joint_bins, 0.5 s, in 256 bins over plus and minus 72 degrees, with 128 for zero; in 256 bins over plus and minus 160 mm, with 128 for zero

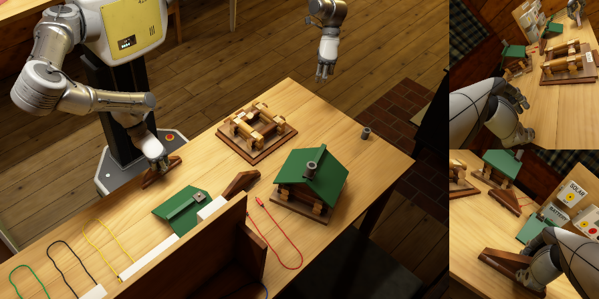R joints 96 56 -119 133 -149 63 -61, 476 -188 51, 0 0 -100, 100 4 0, 9, tips 16 37 134, 26 62 135, 8 62 135, -11 46 61. L joints 66 94 -80 102 123 -40 -42, 583 482 141, 0 0 -100, -67 75 0, 37, tips 14 -24 134, 26 -77 136, 7 -77 135, -11 -44 71. Torso joints 729. Base. Camera 1281 -606 1194, -48 42 -77, 66 75 0

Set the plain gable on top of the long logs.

133 130 129 130 134 127 126 0 128 128 128 128 128 128 128 128 128 128 128 128 128 128 128 128 128 128 128 91 128 128 128 128 128 128 128 128 128 128 128 128 128 128 128 128
